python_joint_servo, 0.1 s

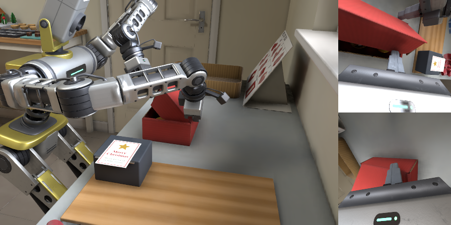R joints 99 22 -88 61 -59 79 -147, 556 -38 86, -3 53 -85, 10 -84 -53, 0. L joints 137 17 -107 116 95 -61 108, 405 -26 141, 55 -20 -81, 5 -96 28, 0. Torso joints 221. Base. Camera 731 -891 480, -27 87 -40, 95 31 2
right.servo_j([1.727, 0.385, -1.542, 1.070, -1.036, 1.376, -2.569])
right.gripper.move(0.000)
left.servo_j([2.396, 0.302, -1.870, 2.022, 1.656, -1.067, 1.878])
left.gripper.move(0.000)
torso.move(0.221)
base.move(0.000, 0.000, 0.000)

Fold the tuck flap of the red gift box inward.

right.servo_j([1.755, 0.414, -1.526, 1.120, -1.021, 1.408, -2.558])
left.servo_j([2.329, 0.303, -1.832, 1.884, 1.847, -1.138, 1.643])
torso.move(0.222)
